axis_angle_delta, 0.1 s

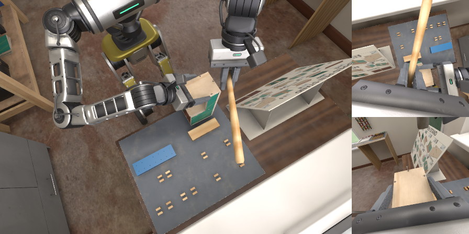R 458 51 257, 11 86 -49, 99 -13 0, 86. L 539 76 367, 26 -17 -95, -54 -84 0, 12. Base. Camera 686 -160 806, -32 15 -94, 56 83 -6

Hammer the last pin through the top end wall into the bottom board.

right position: 0.2 0.6 0.2; rotation: 0.20 0.00 0.98 3.6; gripper: 7.7
left position: -0.1 0.0 0.1; gripper: 0.0
base: 0.0 0.0 0.0
